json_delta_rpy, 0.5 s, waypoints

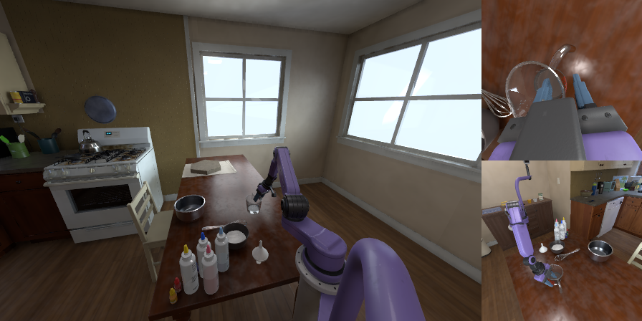R 436 -436 77, 43 4 -90, -24 -96 -16, 44. Camera 29 461 708, 49 -80 -33, -85 -52 0

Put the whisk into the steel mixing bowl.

{"arm": {"position": {"x": -9.0, "y": -0.8, "z": 18.5}, "grip": 0.51}}
